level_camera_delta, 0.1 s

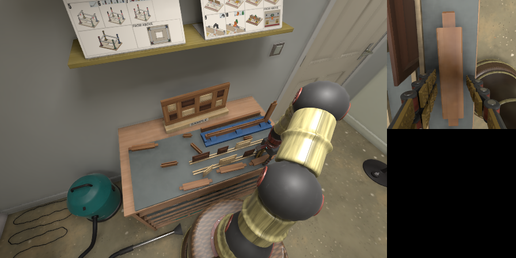R 419 915 475, 1 100 0, 36 0 -93, 50. Camera 949, 0 79 61, 100 0 0

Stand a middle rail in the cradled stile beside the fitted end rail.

R500500500501500500460
